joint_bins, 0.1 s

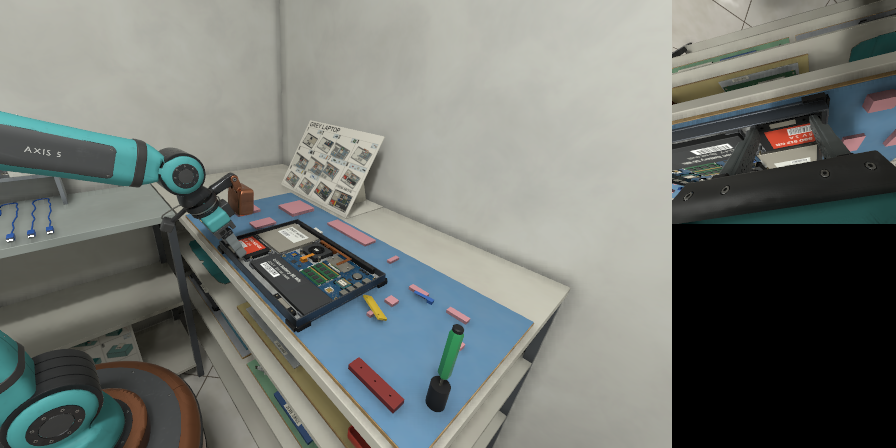R joints -14 -28 137 -1 45 3, 442 92 46, 42 9 -90, -20 98 0, 69. Camera 328 -593 431, 46 78 -43, 87 -49 5

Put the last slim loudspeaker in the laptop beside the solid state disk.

128 128 128 128 128 128 149
